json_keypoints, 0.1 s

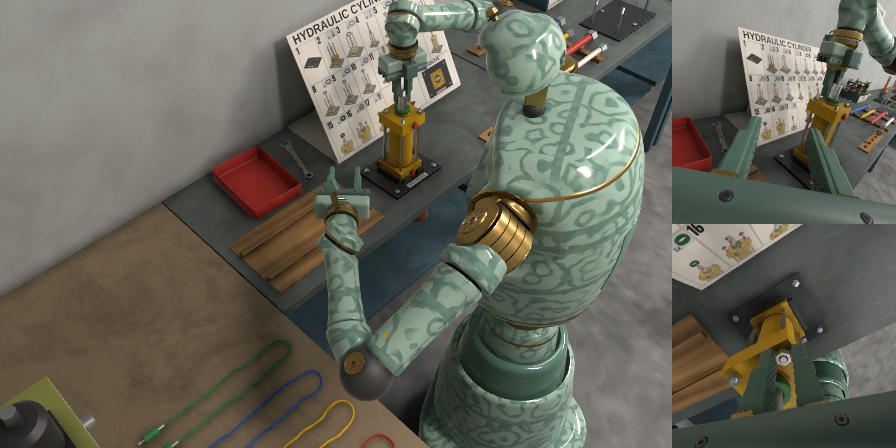R 420 -277 213, -3 4 -100, -64 -77 -1, 17. L 434 52 235, 35 -94 -3, -94 -35 0, 44. Base. Camera -29 1064 1271, 30 -61 -73, -92 -40 -4
{"right": {"points": [424.4, -281.8, 332.4, 432.3, -263.0, 212.7, 408.5, -291.5, 212.4]}, "left": {"points": [391.7, 164.2, 239.2, 404.2, 40.7, 235.3, 463.9, 63.3, 235.4]}, "base": [0.0, 0.0, 0.000]}

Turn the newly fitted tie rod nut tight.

{"right": {"points": [420.2, -277.3, 332.5, 432.4, -262.6, 212.5, 408.6, -291.1, 212.4]}, "left": {"points": [391.7, 164.3, 239.1, 404.2, 40.8, 235.2, 463.9, 63.4, 235.3]}, "base": [0.1, 0.0, 0.000]}
